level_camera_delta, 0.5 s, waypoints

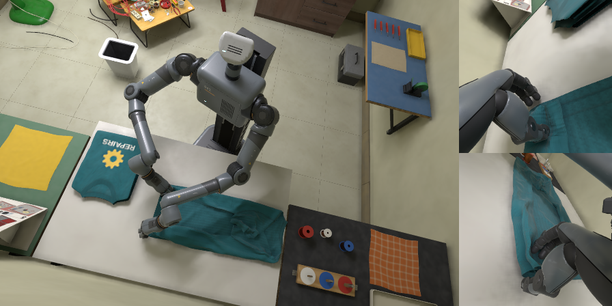R -163 1300 327, 6 100 -4, 77 -7 -63, 46, tips 17 16 124, 26 78 125, 6 78 125, -15 78 121. L -200 1301 127, 3 98 -18, 99 0 15, 46, tips 17 -15 123, 26 -78 125, 6 -78 125, -15 -78 121. Base. Camera 1324, 12 92 38, 99 -13 0

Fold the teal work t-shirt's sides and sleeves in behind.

R514500494499501500501t500500500i500500500m500500500r500500500 L515500499500499501499t500501500i500500500m500500500r500500500
